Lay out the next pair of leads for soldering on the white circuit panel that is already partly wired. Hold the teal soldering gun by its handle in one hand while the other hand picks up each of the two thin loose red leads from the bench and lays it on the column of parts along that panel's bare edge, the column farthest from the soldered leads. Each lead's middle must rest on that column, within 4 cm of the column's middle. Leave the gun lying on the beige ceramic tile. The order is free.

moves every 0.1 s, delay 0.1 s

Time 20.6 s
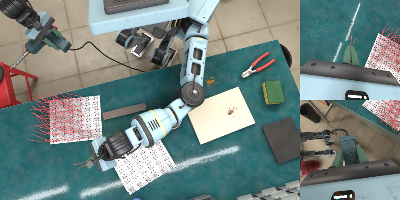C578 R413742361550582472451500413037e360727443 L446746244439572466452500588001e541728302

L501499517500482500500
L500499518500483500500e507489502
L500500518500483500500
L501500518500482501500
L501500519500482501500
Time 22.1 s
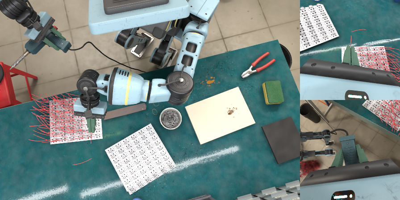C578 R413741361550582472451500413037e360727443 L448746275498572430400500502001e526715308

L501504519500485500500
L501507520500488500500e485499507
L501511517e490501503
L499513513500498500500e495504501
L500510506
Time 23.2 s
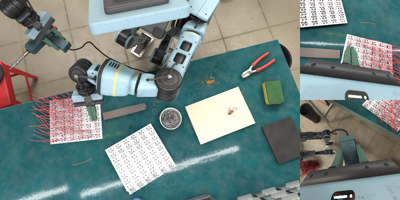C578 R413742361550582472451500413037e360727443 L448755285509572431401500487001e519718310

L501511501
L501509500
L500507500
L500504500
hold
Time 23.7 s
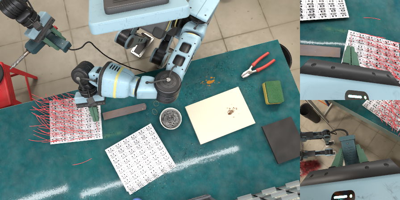C578 R413742361550582472451500413037e360727443 L448760285509572431401500486001e519721309

hold
L500500500500500500512
hold
hold
hold
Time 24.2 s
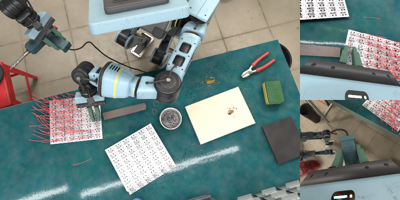C578 R413742361550582472451500413037e360727443 L448760285509572431401500486013e519721309

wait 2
L500489500
L500477499
L500469496e501483504
L500470492500501500500e502481505
L499478489501507499500e509489500
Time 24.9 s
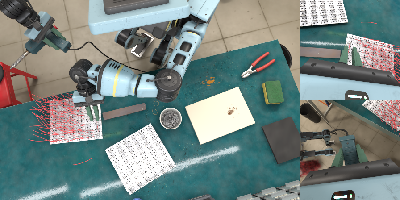C578 R413742361550582472451500413037e360727443 L448750283509572431401500487013e519714311

L498489488502514499503e513497495
L497496486502517499500e518500493
R500500500 L497499484502518499500e517501493
L497499482502518499500
L497499481502518499500
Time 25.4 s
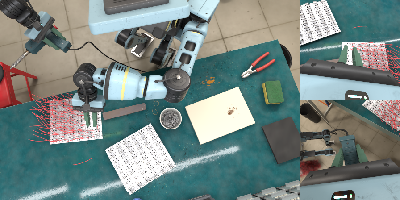C578 R413742361550582472451500413037e360727443 L447745276492574433401502514016e529714308

L497500481502518499500
L497501482502518499503
L497500482502518499500
L497500482502518499504
L497500482502518499500
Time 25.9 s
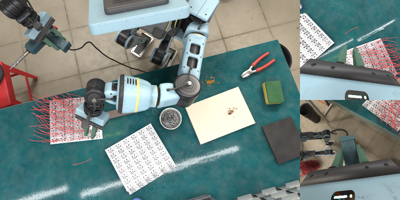C578 R413742361550582472451500413037e360727442 L445745265470577444413503550020e536718305

L497501482502518499500
L498501482502517499500e503503498
L498500483502518498500
L498499483502518499500
L498501483502518499503
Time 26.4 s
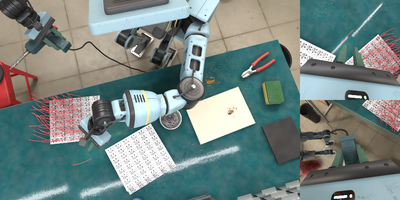C578 R413742361550582472451500413037e360727443 L444745256457580458433502574020e537722304

L498501484502518499500
L497500485502518499500
L496503485501516499500
L493506485501512499500
L490509488500507499500
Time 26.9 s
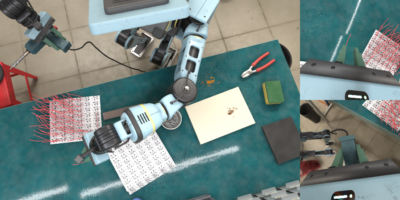C578 R413742361550582472451500413037e360727443 L442746247447582477460500591023e527724306

L489511493
L493508497500500500500
hold
hold
hold
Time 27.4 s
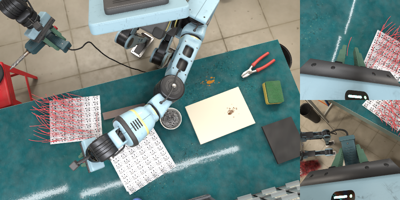C578 R413742361550582472451500413037e360727443 L439750244447582479463500593023e521725308

L497507499
L494516498
L492520498500499500500
L493519498
L496517499
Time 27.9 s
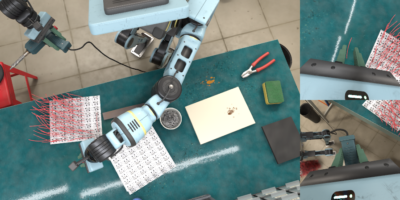C578 R413742361550582472451500413037e360727442 L436757243447582479462500593023e518729308

L499514500
L500511500
L500508500
hold
hold
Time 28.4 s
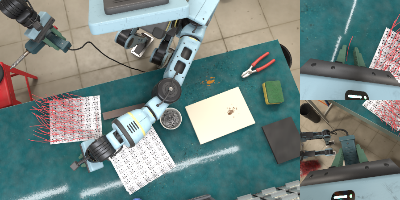C578 R413742361550582472451500413037e360727443 L435762243447582478462500593023e519732308

hold
L500501500500500500484
hold
hold
L501500499
hold
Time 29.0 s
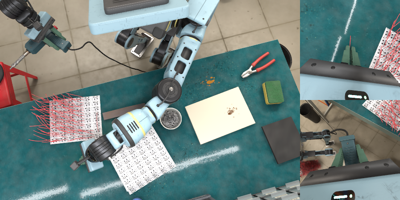C578 R413742361550582472451500413037e360727443 L435762243447582478462500593004e519732307

hold
hold
L500500500500500500497
hold
hold
hold
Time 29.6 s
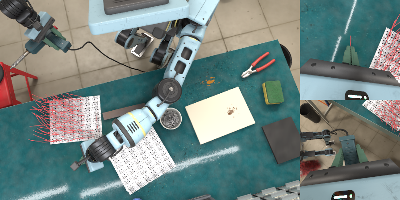C578 R413742361550582472451500413037e360727443 L436762243447582478462500593000e519732307

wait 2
L500490500
L500481500
L500478501
L500482500
L500490500
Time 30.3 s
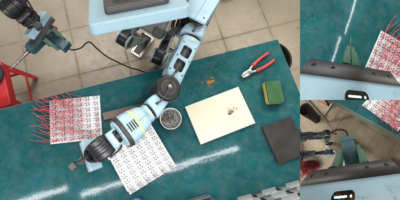C578 R413742361550582472451500413037e360727443 L436754243447582478462500593000e516727309

hold
hold
L500500499
hold
hold
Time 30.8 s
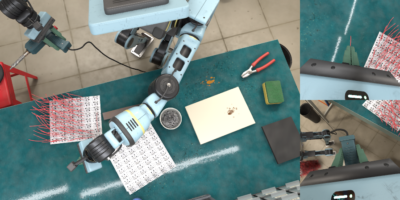C578 R413742361550582472451500413037e360727443 L436753243447582478462500593000e516727310

L501492508e514494496
L502484517500499500500e523492491
L504484521500495500500
L504490523499490500500
L504494522499486500500
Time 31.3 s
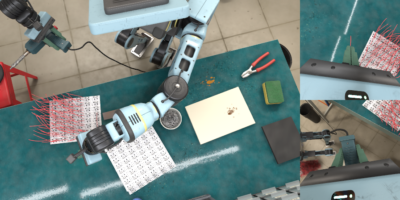C578 R413742361550582472451500413037e360727443 L437747252449582473455501589000e527724306

L504497520500484500500
L504499520500483501500
L505500521499482501500
L506499521499482501500e506488501
L505500522500482501500
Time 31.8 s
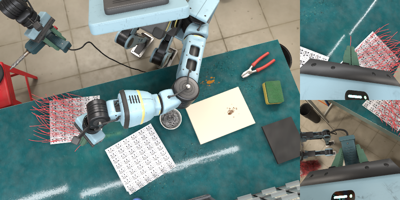C578 R413741361550582472451500413037e360727443 L439746264461580456426501567000e534720305

L505500522500482500500
L505501522500482500500
L505499522499482500500
L505499522499482500500
L505500522499482501500
